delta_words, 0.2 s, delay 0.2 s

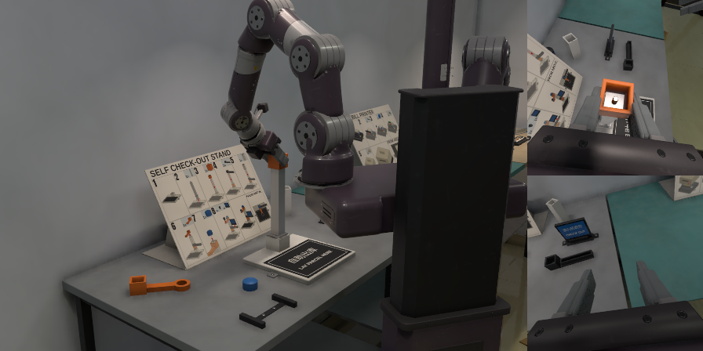R 539 492 1770, -61 58 55, 67 0 74, 62. L 32 390 1543, 47 67 57, 77 0 -64, 40. Base. Camera 676, 0 27 96, 100 1 0

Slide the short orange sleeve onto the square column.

R right 0 L down 16 near 1 close 10 B500500500
